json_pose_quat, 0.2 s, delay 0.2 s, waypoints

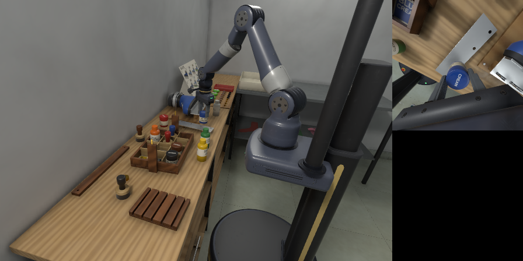R 462 -205 101, -1 -1 -100, 83 -56 0, 50. Base. Camera 121 884 564, 29 -84 -45, -93 -35 5
{"arm": {"position": [0.462, -0.205, 0.101], "rotation": [0.002, 0.882, 0.471, -0.005], "gripper": 0.050}, "base": [0.000, 0.000, 0.000]}

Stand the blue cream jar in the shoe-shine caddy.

{"arm": {"position": [0.470, -0.153, 0.109], "rotation": [0.001, 0.882, 0.471, -0.003], "gripper": 0.040}}
